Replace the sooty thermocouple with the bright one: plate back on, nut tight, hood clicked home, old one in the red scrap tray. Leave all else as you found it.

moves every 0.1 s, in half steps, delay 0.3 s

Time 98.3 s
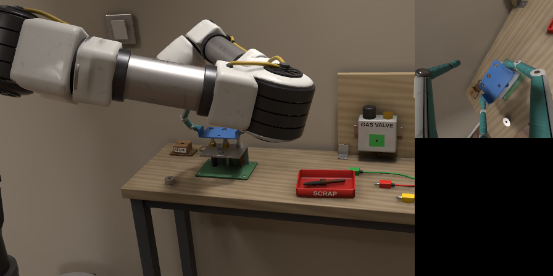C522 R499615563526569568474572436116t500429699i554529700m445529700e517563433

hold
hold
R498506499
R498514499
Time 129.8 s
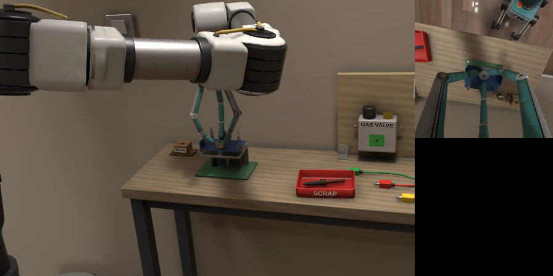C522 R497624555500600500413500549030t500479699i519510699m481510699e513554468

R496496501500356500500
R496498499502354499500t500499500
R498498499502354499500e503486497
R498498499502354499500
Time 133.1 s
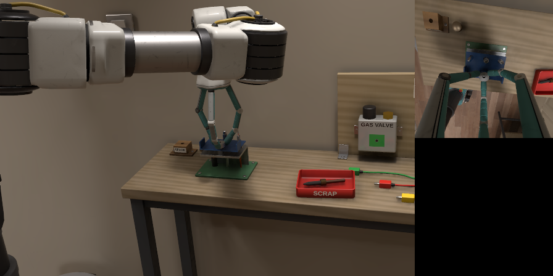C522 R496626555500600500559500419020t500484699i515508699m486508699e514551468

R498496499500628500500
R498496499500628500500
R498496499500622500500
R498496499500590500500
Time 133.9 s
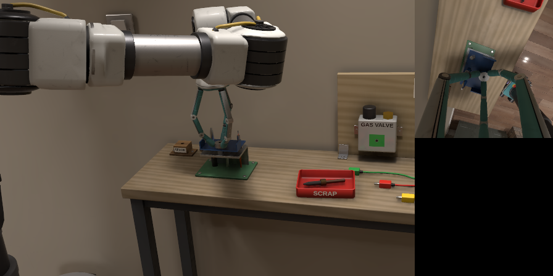C522 R496626555499600500443500418020t500484699i515508699m486508699e514553467

hold
R498496499499512498500t500512496i482492493m517491493
R498496499499530498500t500513496i481491493m518491493
R496496499500548500500m519491493
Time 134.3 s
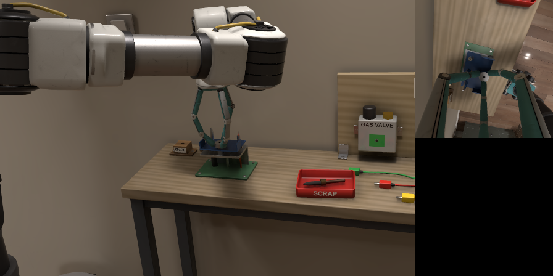C522 R496626555499600500441500419020t500484699i514508699m486508699e514553467

R498496499500558500500
R498496499500562500500
R498496499498564501500
R496496499498564501500t500513495i480491492m520490492
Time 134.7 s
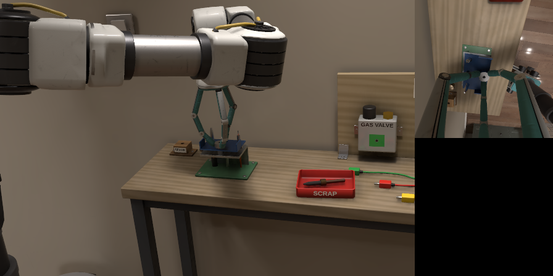C522 R496626555499600500426500433019t500484699i514508699m486508699e514553468

R496496499500564500500t500512496i481491493m519491493
R496496499500564500500
R495496497500564500500m518491493
R495496497500564500500
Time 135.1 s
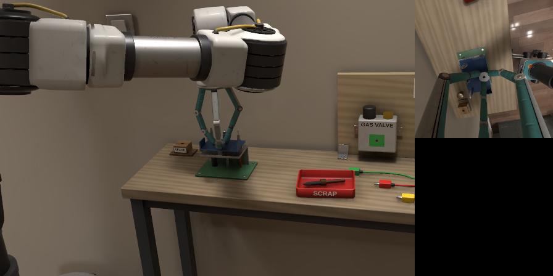C522 R496626555499600500407499462019t500484698i514508699m487508699e513554468

R496496499500564500500t500514495i478491491m521489491e501496502
R496496499499564498500t500517494i475489490m523488490
R496496499500564500500t500519493i473488488m526486488
R496496499500564500500i472488488
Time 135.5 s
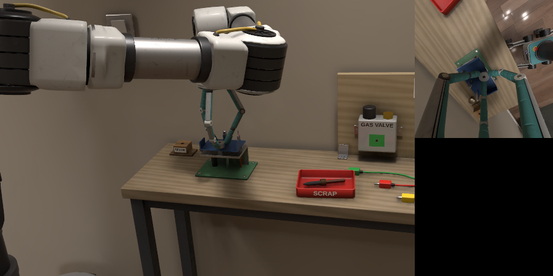C522 R496626555499600500400499496019t500484698i514508699m487508699e513555468

R495496497500564500500m525486489
R495496497500564500500m524486489
R495496497500564500500
R496496499500554500500t500518494i471492489m523483489
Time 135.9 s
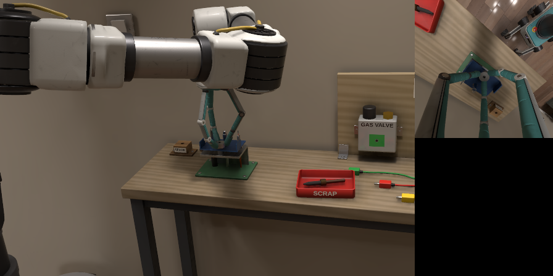C522 R497626555499600500405499530019t500484698i515507699m488509699e513554468

R496496499500536500500i470494489m523481489
Rt500517494i470496489m522479489
Ri469497489m520477489
hold
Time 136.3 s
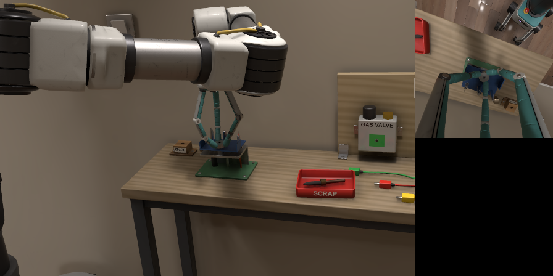C522 R497626555500600500418499557018t500485698i515504699m489512699e513555467

Ri468498488m520476488
R496496501t500513496i479494492m517484492
R496494501500498500500t500504499i492499498m506494498
R496494501500494500500t500499500i501500500m500501500
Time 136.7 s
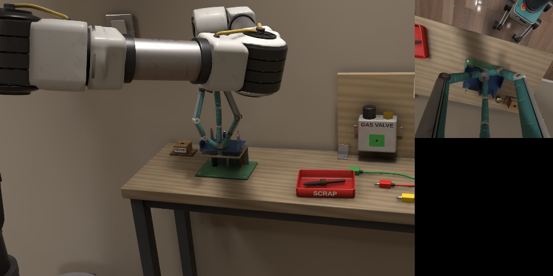C522 R496626555499600500420499560018t500485698i515504699m488511699e513555467

R496486501500482500500i501501500m499501500
R496480499500464500500t500499500i501502500m498501500
R498480499500432500500t500499500i501502500m498501500
R498488499499400498500t500499500
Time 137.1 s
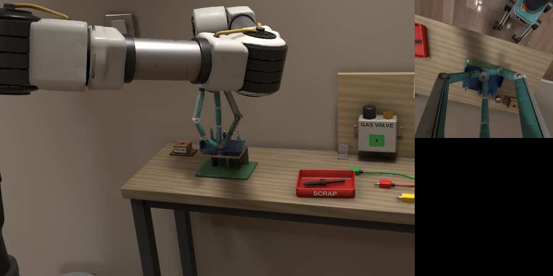C522 R496626555499600500418499557023t500482699i517504699m487512700e513555468

R498494499499378498500t500498500i502503500m497501500
R498498501500368500500i501504500m496499500
R498498499500364500500t500498501
R498498499500362500500i500502500
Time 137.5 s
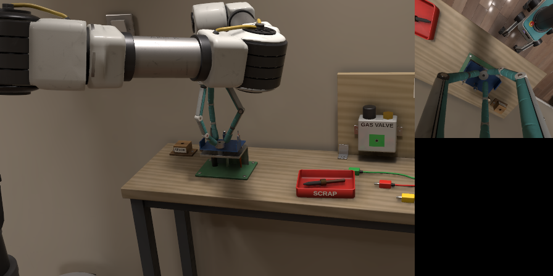C522 R496624555500600500401500516026t500481699i518507699m485513700e513553468

R498496499502362499500m499499500
R498496499502362499500t500499500i500501500
R498498499502362499500
R498498499500362500500
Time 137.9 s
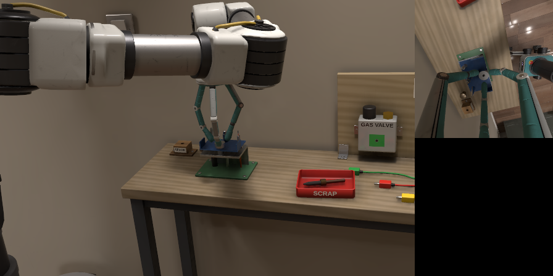C522 R496624555499600500416499445030t500479700i519510699m482512700e514552468

R496498501500362500500
R496496501500362500500
R496498501502362499500
R498498499502362499500
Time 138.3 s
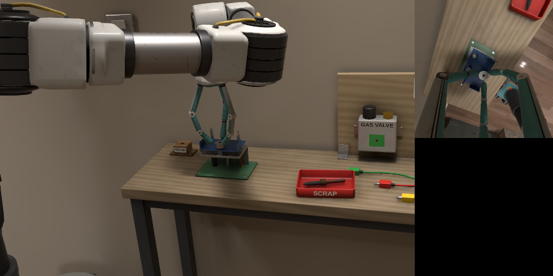C522 R496624555499600500476500403031t500478699i519511699m481511700e514551468

R498498499502362499500
R498496499500362500500
R498496499500362500500
R496498499500366500500
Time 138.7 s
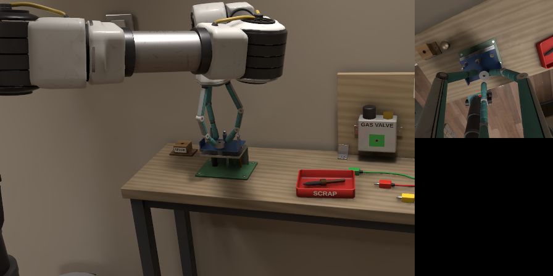C522 R496624555500600500548500413031t500478699i519511699m481511700e514550468

R496506499500388500500
R498514499500416500500
R498512501500450500500
R498508501
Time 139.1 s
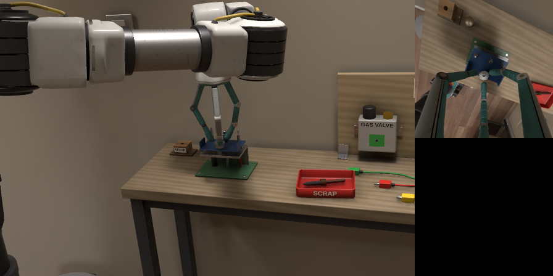C522 R496624555500600500594500466031t500478699i519511699m481511700e514549468

hold
hold
hold
Rt500503500i498499500m503498500
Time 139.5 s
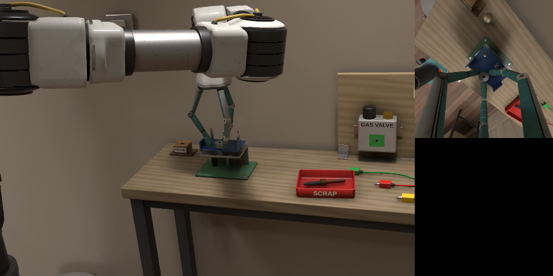C522 R496626555499600500599500487031t500478699i519511699m481511700e514549468

R498496499500502500500t500505500i496498500m505497500
hold
R498496499500506500500t500505500i496498500m501499500
R496496499500538500500t500501500i496498500
R496498499500574500500t500503499i496498499m505497498
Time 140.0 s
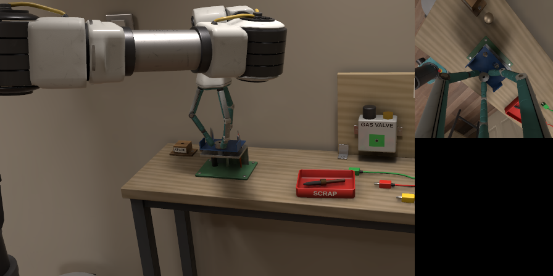C522 R496626555499600500599501487024t500482700i516509699m484509700e514549468

R498498499500606500500t500509497i489494496m513492495
R498498499499620498500t500512496i485492494m517490494e501502496
R498498499499626498500i484494494m514490494
R498496499499628498500i483498495m512488495
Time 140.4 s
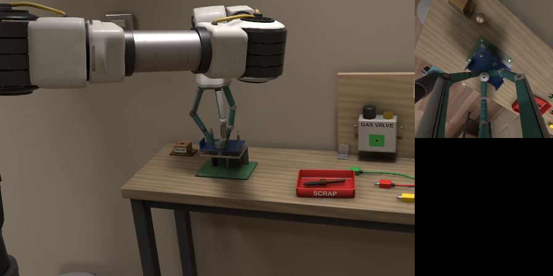C522 R496626555499600500591501458021t500483699i516507700m486509699e514550468

R498496499500628500500t500511496i480501494m511485494
R498496499500630500500t500513496i477503494m511481494
R498496499500630500500t500514495i474503492m512478492
R497496497500630500500t500515495i473504492m512475492
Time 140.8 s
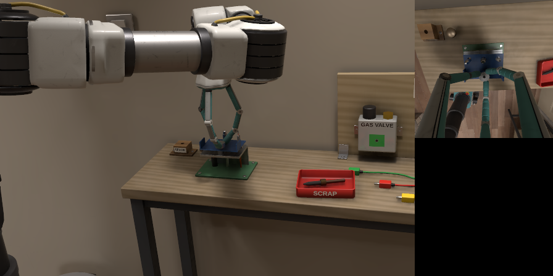C522 R496626555500600500544500410019t500485699i517501699m490513699e514551468

R497496497498630501500i473507492m511473492
R493496498498622501500i476510493m510471491
R490496501500590500500
R490496503500552500500i480508495
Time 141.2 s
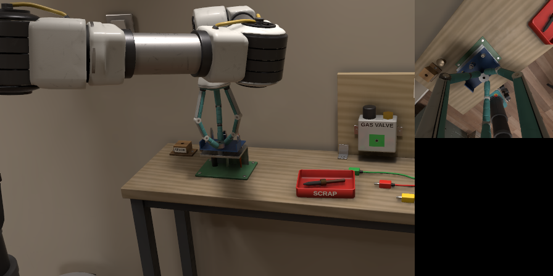C522 R497626555500600500476500403017t500485699i512500698m492515699e514552467

Rt501516494i482509496
hold
hold
hold
